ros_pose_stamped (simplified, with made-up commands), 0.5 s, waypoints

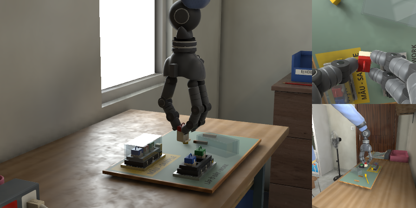R 740 157 103, 0 0 -100, -94 35 0, 16, tips 0 -20 176, 15 19 178, -15 18 178. Camera 448 1283 406, 30 -93 -21, -95 -31 0
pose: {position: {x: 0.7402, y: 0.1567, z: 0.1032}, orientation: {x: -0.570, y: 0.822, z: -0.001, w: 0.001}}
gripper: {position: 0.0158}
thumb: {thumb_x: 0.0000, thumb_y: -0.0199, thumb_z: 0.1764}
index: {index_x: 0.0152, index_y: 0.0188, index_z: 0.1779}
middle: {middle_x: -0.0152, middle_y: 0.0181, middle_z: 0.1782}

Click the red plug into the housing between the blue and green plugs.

pose: {position: {x: 0.6995, y: 0.2249, z: 0.1230}, orientation: {x: -0.638, y: 0.770, z: -0.001, w: 0.001}}
gripper: {position: 0.0009}
thumb: {thumb_x: 0.0000, thumb_y: -0.0154, thumb_z: 0.1749}
index: {index_x: 0.0152, index_y: 0.0172, index_z: 0.1775}
middle: {middle_x: -0.0152, middle_y: 0.0145, middle_z: 0.1768}
